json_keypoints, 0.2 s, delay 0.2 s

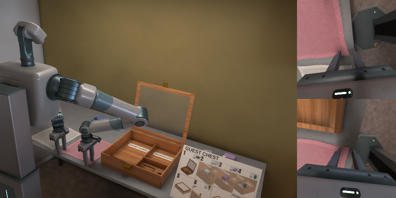R 263 -205 14, 7 -1 -100, -100 7 -7, 45. L 278 32 15, 6 0 -100, -100 7 -6, 44. Base. Camera -888 -1054 1064, 86 35 -39, 40 -92 6
{"right": {"points": [255.1, -203.6, 134.0, 295.2, -206.7, 16.5, 231.0, -202.5, 12.1]}, "left": {"points": [270.5, 31.9, 134.4, 246.5, 33.7, 12.6, 309.9, 29.3, 16.7]}, "base": [0.0, 0.0, 0.000]}

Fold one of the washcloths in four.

{"right": {"points": [255.2, -204.1, 133.3, 275.2, -205.9, 14.4, 250.7, -204.3, 12.8]}, "left": {"points": [270.6, 32.4, 133.6, 266.6, 32.5, 13.1, 290.1, 30.9, 14.6]}, "base": [0.0, -0.1, 0.000]}
